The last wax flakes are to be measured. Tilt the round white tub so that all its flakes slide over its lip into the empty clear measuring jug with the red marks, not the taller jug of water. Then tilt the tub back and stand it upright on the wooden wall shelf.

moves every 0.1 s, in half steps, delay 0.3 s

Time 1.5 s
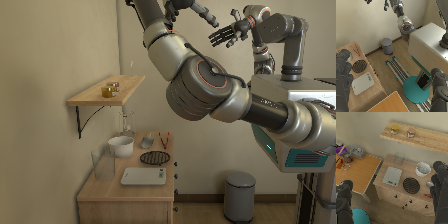C514 R563497573418553479467487593126t500425645i523574647m500574647r477574647e634533629 L522480466542553573581515443126t500576645i523426647m500426647r477426647e519518381

hold
B500498500
B500492500
B500484500
B500475500
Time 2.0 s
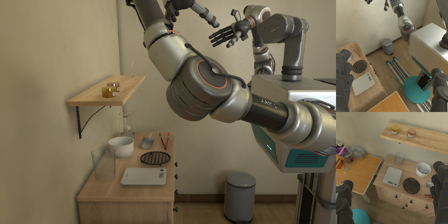C514 R563497573418553479467487593126t500425645i523574647m500574647r477574647e634533629 L522480466542553573581515443126t500576645i523426647m500426647r477426647e519518381

B500467500
B500460500
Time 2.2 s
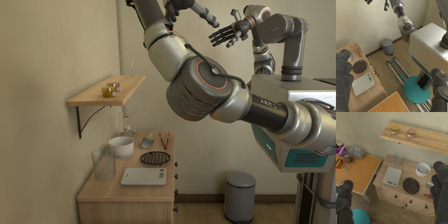C514 R563497574418554479467486593126t500425645i523574647m500574647r477574647e634533630 L522480467542553574581515443126t500576645i523426647m500426647r477426647e519518382

B500454500
B500449500
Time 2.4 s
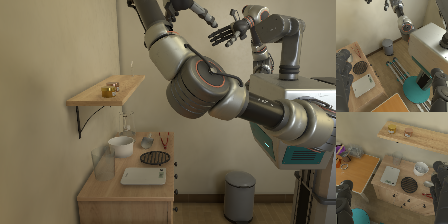C514 R563497580418554479467486593126t500425645i523574647m500574647r477574647e634533635 L522480473542553574581515443126t500576645i523426647m500426647r477426647e519518387

B500443500
B500439500
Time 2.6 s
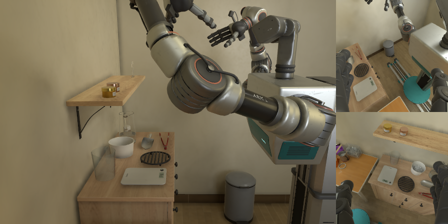C514 R563497590418554479467487593126t500425645i523574647m500574647r477574647e635533643 L522480483542553573581515443126t500576645i523426647m500426647r477426647e519518396

B500435500
B500432500
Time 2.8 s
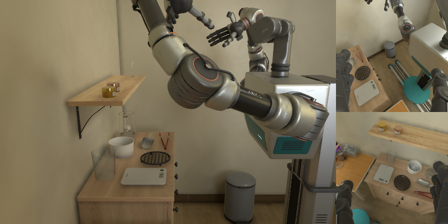C514 R564497601418554479467487593126t500425645i523574647m500574647r477574647e635533654 L522480494542553573581515443126t500576645i523426647m500426647r477426647e519518407

B500430500
B500430500
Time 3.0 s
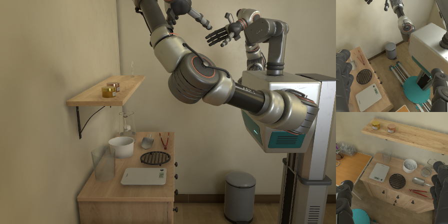C514 R564497615418554479467487593126t500425645i523574647m500574647r477574647e635533668 L522480508542553574581515443126t500576645i523426647m500426647r477426647e519518420

B500430500
B500430500
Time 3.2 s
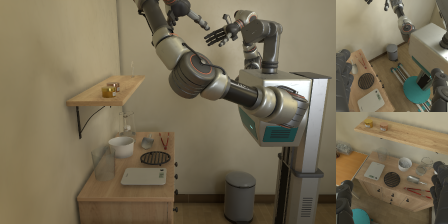C514 R564497631418554479467487593126t500425645i523574647m500574647r477574647e635533683 L522480524542553573581515443126t500576645i523426647m500426647r477426647e519518435

B500432500
B500436499
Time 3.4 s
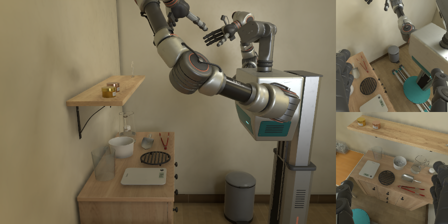C514 R564497646418554479467487593126t500425645i523574647m500574647r477574647e635533698 L523480539542553573581515443126t500576645i523426647m500426647r477426647e520518450

B500440499
B500444500
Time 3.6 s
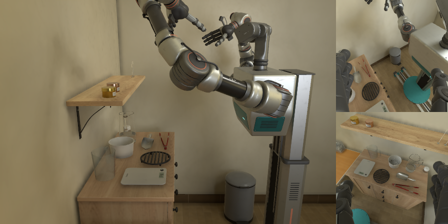C514 R564497662418554479467487593126t500425645i523574647m500574647r477574647e635533713 L523480554542553573581515443126t500576645i523426647m500426647r477426647e520518466

B500449501
B500455500
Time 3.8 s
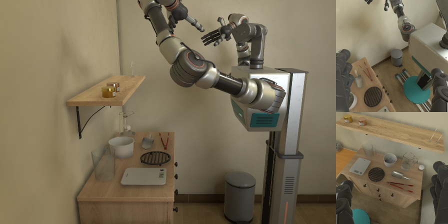C514 R564497676418553479467487593126t500425645i523574647m500574647r477574647e635533728 L523480569543553573581515443126t500576645i523426647m500426647r477426647e520518480

B500462500
B500469500
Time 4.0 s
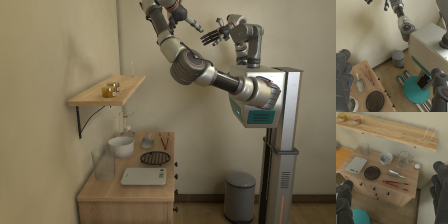C514 R565497688418553479467487593126t500425645i523574647m500574647r477574647e636533740 L523480581543553573581515443126t500576645i523426647m500426647r477426647e520518493

B500477500
B500485500
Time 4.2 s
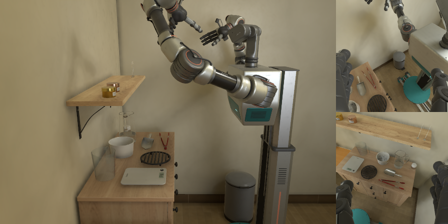C514 R565497698418553479467487593126t500425645i523574647m500574647r477574647e636533751 L523480591543553573581515443126t500576645i523426647m500426647r477426647e520518503

B500493500
hold
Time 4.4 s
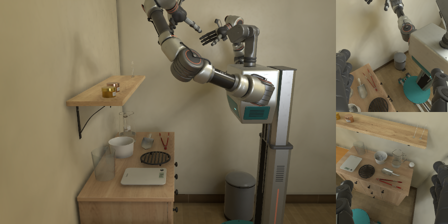C514 R565497704418553478467487593126t500425645i523574647m500574647r477574647e636533758 L523480597542553573581515443126t500576645i523426647m500426647r477426647e520518510

hold
hold
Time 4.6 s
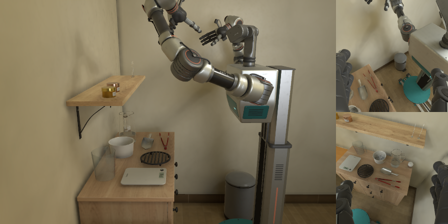C514 R565497707418553478467487593126t500425645i523574647m500574647r477574647e636533761 L523480600542553573581515443126t500576645i523426647m500426647r477426647e520518514

hold
hold
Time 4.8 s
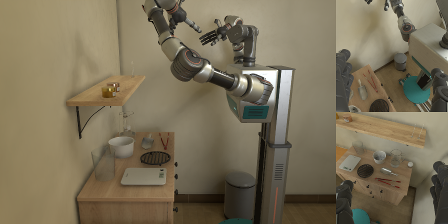C514 R565497706418553479467487593126t500425645i523574647m500574647r477574647e636533762 L523480599543553573581515443126t500576645i523426647m500426647r477426647e520518514

L486526508498492499500t500496500i500504500m500504500r500504500
L472552511496484500500t500490500i500510500m500510500r500510500
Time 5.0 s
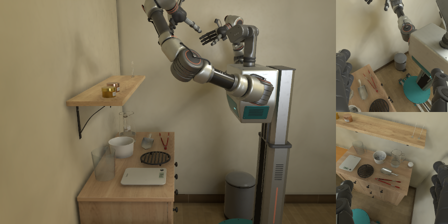C514 R565497705418554479467487593126t500425645i523574647m500574647r477574647e636533762 L523480598542553573581515443126t500576645i523426647m500426647r477426647e520518514

L461574513496478500500t500488500i500512500m500512500r500512500
L456586517494474501500t500490500i500511500m500511500r500511500
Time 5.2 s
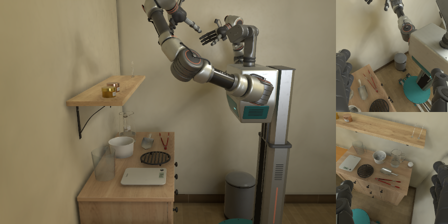C514 R565497706418553479467487593126t500425645i523574647m500574647r477574647e636533762 L523480599542553574581515443126t500576645i523426647m500426647r477426647e520518514

L457592520493472500500t500492500i500511500m500511500r500511500e504544463
L460594522494474499500t500493500i500511500m500511500r500511500e506536468
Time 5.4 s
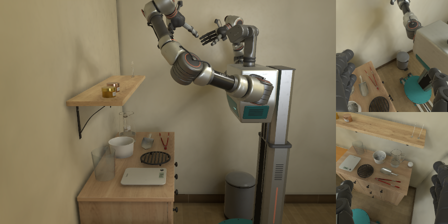C514 R565497706418553479467487593126t500425645i523574647m500574647r477574647e636533762 L519487601537554575585513449118t500569645i523433647m500433647r477433647e520521512

L465594523494474499500t500494500i500511500m500511500r500511500
L465594523494474501500t500494500i500511500m500511500r500511500
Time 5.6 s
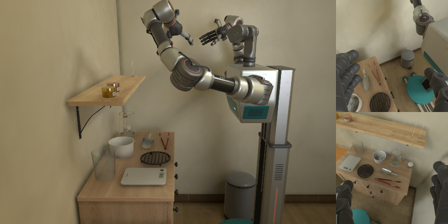C514 R565497706418554479467487593126t500425645i523574647m500574647r477574647e636533762 L514497603529556578590513458106t500563645i523440647m500440647r477440647e520526508

L466596524494476501500t500493499i500511500m500511500r500511500
L467596522496476500500t500492499i500511500m500511500r500511500
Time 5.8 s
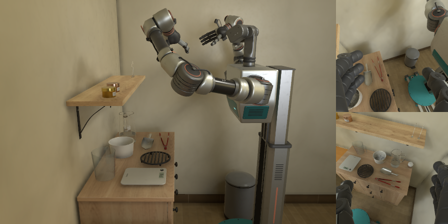C514 R565497706418554479467487593126t500425645i523574647m500574647r477574647e636533762 L510508606522558579594511466095t500559646i523447647m500447647r477447647e520530505

L469596523496476500500t500491500i500512500m500512500r500512500
L471596524494478499500t500490500i500511500m500511500r500511500e503528488
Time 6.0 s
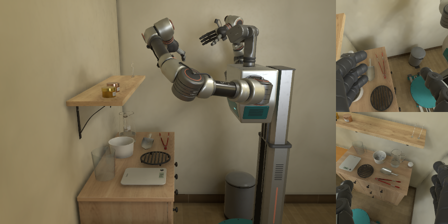C514 R565497706418554479467487593126t500425645i523574647m500574647r477574647e636533762 L506518608514559579596511475085t500556646i523453647m500453647r477453647e521535502

L472596525493478500500t500489500i500505500m500505500r500505500e503518492
L472596525494478501500t500490500i500505500m500505500r500505500
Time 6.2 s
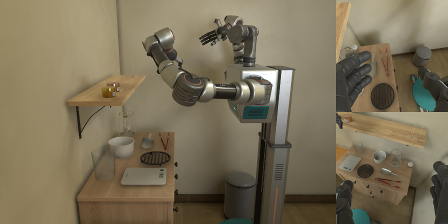C514 R565497706418554479467487593126t500425645i523574647m500574647r477574647e636533762 L502529611507561579598510484074t500552645i523460647m500460647r477460647e521539500

L472596525496478500500t500490500
L472596525496478500500t500500499i500501500m500501500r500501500
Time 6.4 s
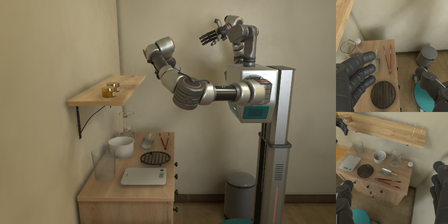C514 R565497706418553479467487593126t500425645i523574647m500574647r477574647e636533762 L499540614501563578599509492063t500547645i523466647m500466647r477466647e521542499

L471596527494478501500t500492499i500506499m500506499r500506499
L471596527494478501500t500498500i500501500m500501500r500501500
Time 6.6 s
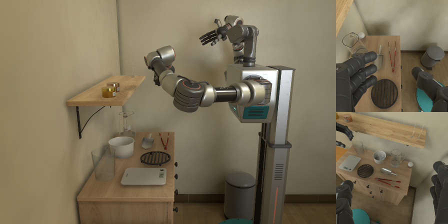C514 R565497706418554479467487593126t500425645i523574647m500574647r477574647e636533762 L496550617494564577600509500055t500541645i523468647m500468647r477468647e521545499

L470596526496478500500t500495500
L470596526494478499500t500497500i500499500m500499500r500499500e488516523
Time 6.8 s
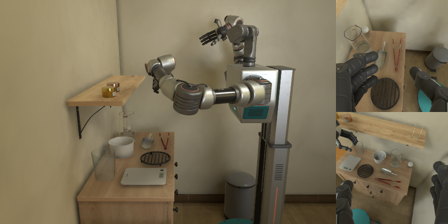C514 R565497706418554479467487593126t500425645i523574647m500574647r477574647e636533762 L492561620488565575599509508052t500539645i523469647m500469647r477469647e520548500

L469594528494478499500t500487498i500505499m500505499r500505499e484510533
L466594528494478501500t500497500i500499500m500499500r500499500e484520537
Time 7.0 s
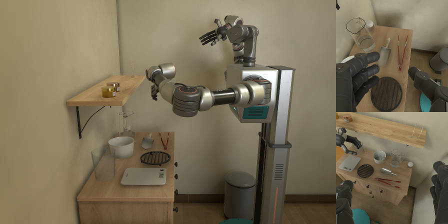C514 R565497706418554479467487593126t500425645i523574647m500574647r477574647e636533762 L489571623482567572598509516047t500536645i523471647m500471647r477471647e519551501

L463594529494478501500e482524543
L460592530496478500500e483526546
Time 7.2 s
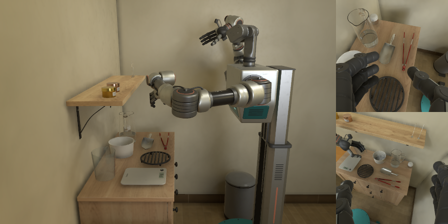C514 R565497706418554479467487593126t500425645i523574647m500574647r477574647e636533762 L486582626477568569597509523046t500534645i523471647m500471647r477471647e518553504

L458590530496476500500e483532553
L453586530493476500500
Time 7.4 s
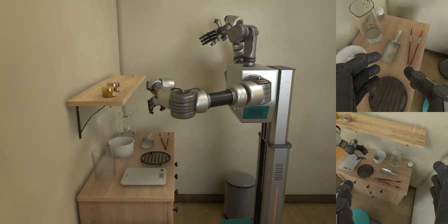C514 R565497706418554479467487593126t500425645i523574647m500574647r477574647e636533762 L482593629471569566595510531040t500529644i523472646m500472646r477472646e516555508

L446582530493476500500
L440578531494476501500
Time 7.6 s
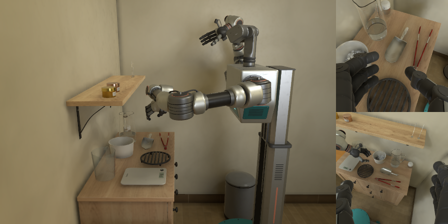C514 R565497706418554479467487593126t500425645i523574647m500574647r477574647e636533762 L477603632466571562592510538043t500531645i523470647m500470647r477470647e515558513

L430570532494476501500
L422560531494476501500
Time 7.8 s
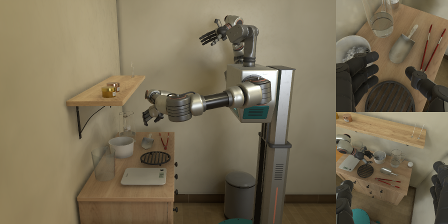C514 R565497706418554479467487593126t500425645i523574647m500574647r477574647e636533762 L472612635461572557588511546044t500531645i523470647m500470647r477470647e513562519

L415544530496480500500
L414530529496484500500
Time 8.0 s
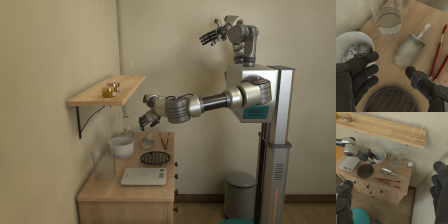C514 R565497706418554479467487593126t500425645i523574647m500574647r477574647e636533762 L465621639457573553584512553044t500531645i523470647m500470647r477470647e512566526

L428520526497488501500
L447514521
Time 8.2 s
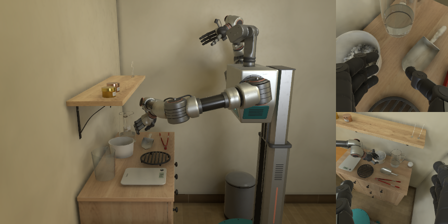C514 R565497706418554479467487593126t500425645i523574647m500574647r477574647e636533762 L456627642453574548579513560044t500531645i523470647m500470647r477470647e511569535

L472506511
L491500504
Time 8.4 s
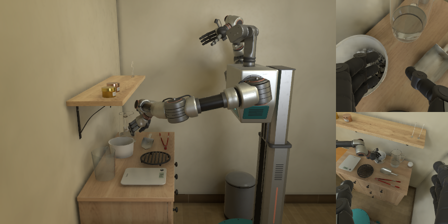C514 R565497706418554479467487593126t500425645i523574647m500574647r477574647e636533762 L447630645451575544576513563044t500531645i523470647m500470647r477470647e511571544

hold
hold
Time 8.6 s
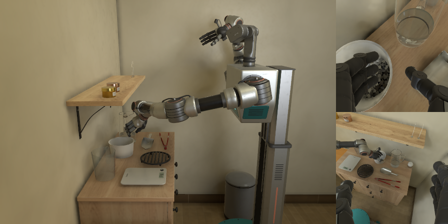C514 R565497706418554479467487593126t500425645i523574647m500574647r477574647e636533762 L443631647450575543575513564044t500531645i523470647m500470647r477470647e511572550

L499522497t500497500i500503500m500503500r500503500
L496546495t500492500i500509500m500509500r500509500
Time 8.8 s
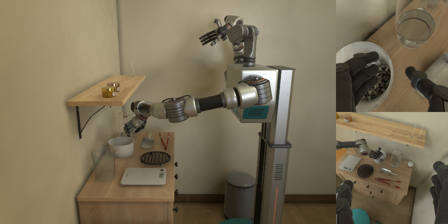C514 R565497706418554479467487593126t500425645i523574647m500574647r477574647e636533762 L442631647450575543575513564044t500531645i523470647m500470647r477470647e511572551

L496560495t500488500i500512500m500512500r500512500
L496560495t500488500i500511500m500511500r500511500
